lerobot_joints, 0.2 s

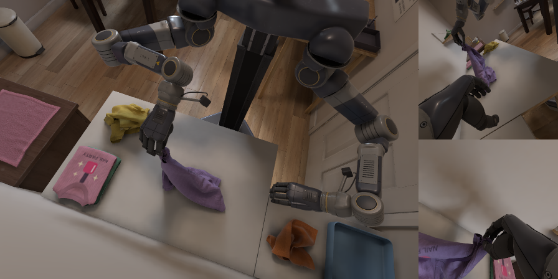R joints 50 81 -78 125 36 -85 69, 494 -151 1042, 34 0 -94, 94 0 34, 2, tips 16 42 122, 21 59 124, 4 60 124, -13 56 122, -27 58 110. L joints 71 72 -79 80 117 -89 -80, 442 286 932, 1 -18 -98, -3 98 -18, 55, tips 15 -12 124, 21 -82 125, 4 -82 125, -13 -83 122, -28 -85 109. Torso joints 550. Base. Camera 657 34 1615, -41 -9 -91, -37 92 7
{"right_j1.pos": 50.5, "right_j2.pos": 81.4, "right_j3.pos": -78.0, "right_j4.pos": 125.4, "right_j5.pos": 35.7, "right_j6.pos": -85.0, "right_j7.pos": 69.0, "right_grip.pos": 2, "right_thumb_x.pos": 15.6, "right_thumb_y.pos": 42.2, "right_thumb_z.pos": 122.4, "right_index_x.pos": 21.2, "right_index_y.pos": 58.9, "right_index_z.pos": 124.4, "right_middle_x.pos": 4.3, "right_middle_y.pos": 59.9, "right_middle_z.pos": 124.3, "right_ring_x.pos": -12.5, "right_ring_y.pos": 56.4, "right_ring_z.pos": 121.9, "right_little_x.pos": -27.2, "right_little_y.pos": 57.8, "right_little_z.pos": 109.6, "left_j1.pos": 70.6, "left_j2.pos": 72.0, "left_j3.pos": -79.3, "left_j4.pos": 79.7, "left_j5.pos": 116.9, "left_j6.pos": -88.7, "left_j7.pos": -80.0, "left_grip.pos": 58, "left_thumb_x.pos": 14.6, "left_thumb_y.pos": -11.9, "left_thumb_z.pos": 124.3, "left_index_x.pos": 21.0, "left_index_y.pos": -82.0, "left_index_z.pos": 125.1, "left_middle_x.pos": 3.9, "left_middle_y.pos": -82.3, "left_middle_z.pos": 125.3, "left_ring_x.pos": -12.9, "left_ring_y.pos": -82.5, "left_ring_z.pos": 121.6, "left_little_x.pos": -27.9, "left_little_y.pos": -84.6, "left_little_z.pos": 109.5, "t1.pos": 550.1, "forward.pos": 0.0, "left.pos": 0.0, "turn_left.pos": 0.0}

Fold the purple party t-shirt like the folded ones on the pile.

{"right_j1.pos": 50.4, "right_j2.pos": 81.5, "right_j3.pos": -77.7, "right_j4.pos": 125.4, "right_j5.pos": 35.9, "right_j6.pos": -85.2, "right_j7.pos": 68.9, "right_grip.pos": 1, "right_thumb_x.pos": 16.1, "right_thumb_y.pos": 46.4, "right_thumb_z.pos": 120.9, "right_index_x.pos": 21.0, "right_index_y.pos": 55.7, "right_index_z.pos": 123.4, "right_middle_x.pos": 4.3, "right_middle_y.pos": 58.8, "right_middle_z.pos": 123.8, "right_ring_x.pos": -12.5, "right_ring_y.pos": 57.1, "right_ring_z.pos": 121.9, "right_little_x.pos": -27.2, "right_little_y.pos": 57.8, "right_little_z.pos": 109.6, "left_j1.pos": 70.7, "left_j2.pos": 72.0, "left_j3.pos": -79.3, "left_j4.pos": 79.7, "left_j5.pos": 116.9, "left_j6.pos": -88.7, "left_j7.pos": -80.0, "left_grip.pos": 58, "left_thumb_x.pos": 14.7, "left_thumb_y.pos": -12.2, "left_thumb_z.pos": 124.3, "left_index_x.pos": 21.0, "left_index_y.pos": -81.5, "left_index_z.pos": 125.1, "left_middle_x.pos": 3.9, "left_middle_y.pos": -81.7, "left_middle_z.pos": 125.3, "left_ring_x.pos": -12.9, "left_ring_y.pos": -82.7, "left_ring_z.pos": 121.7, "left_little_x.pos": -27.8, "left_little_y.pos": -84.6, "left_little_z.pos": 109.5, "t1.pos": 550.2, "forward.pos": 0.1, "left.pos": -0.1, "turn_left.pos": 0.0}
